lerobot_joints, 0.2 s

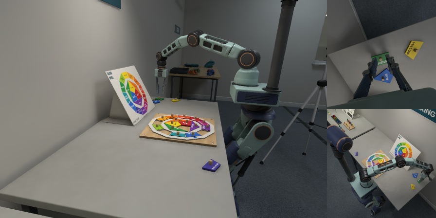R joints 22 68 -19 52 20 62 54, 609 -333 64, 0 0 -100, -100 5 0, 32. Torso joints 376. Base. Camera 259 1293 427, 18 -94 -29, -98 -20 4
{"j1.pos": 21.7, "j2.pos": 67.7, "j3.pos": -19.1, "j4.pos": 52.5, "j5.pos": 19.9, "j6.pos": 62.2, "j7.pos": 54.1, "grip.pos": 23, "t1.pos": 376.1, "forward.pos": 0.0, "left.pos": 0.0, "turn_left.pos": 0.0}

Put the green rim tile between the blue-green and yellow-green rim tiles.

{"j1.pos": 21.3, "j2.pos": 68.3, "j3.pos": -18.8, "j4.pos": 52.4, "j5.pos": 19.8, "j6.pos": 61.6, "j7.pos": 53.7, "grip.pos": 23, "t1.pos": 376.2, "forward.pos": 0.0, "left.pos": 0.1, "turn_left.pos": 0.0}
